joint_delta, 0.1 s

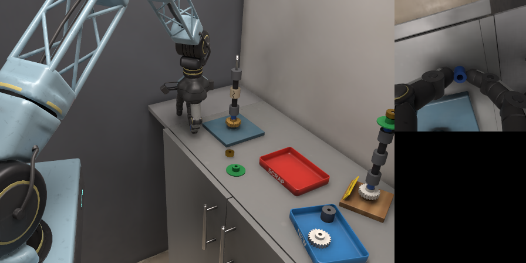R joints -54 51 3 85 -3 44 -32, 493 636 825, 1 1 -100, -1 100 1, 15, tips 0 -21 176, 30 95 176, 0 17 179, -30 106 172. Torso joints 479. Camera 276 -498 1514, 17 83 -53, 98 -20 1

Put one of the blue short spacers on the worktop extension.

R500499500500500501500501t500499500i500500500m500500500r500500500
